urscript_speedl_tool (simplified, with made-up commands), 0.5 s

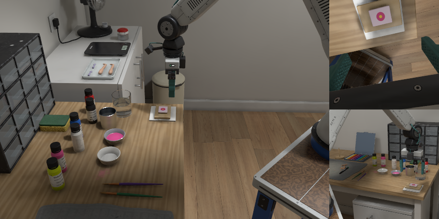R 26 532 1003, 0 100 0, 4 0 100, 110. Camera 1407, 0 53 85, 100 0 0

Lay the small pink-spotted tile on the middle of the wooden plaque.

speedl(in_tool([-0.019, -0.001, -0.018, 0.00, 0.00, 0.00]), a=5)
rq_move(0)
